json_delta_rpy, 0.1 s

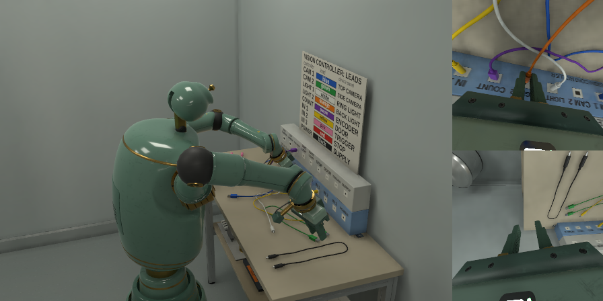R 409 -429 1017, 41 10 -91, -24 97 0, 31. L 624 198 858, 56 0 -83, 1 100 0, 11. Base. Camera -135 -1414 1766, 25 88 -40, 96 -28 -3

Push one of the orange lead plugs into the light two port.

{"left": {"position": {"x": 1.8, "y": -0.4, "z": -0.3}, "grip": 0.00}}
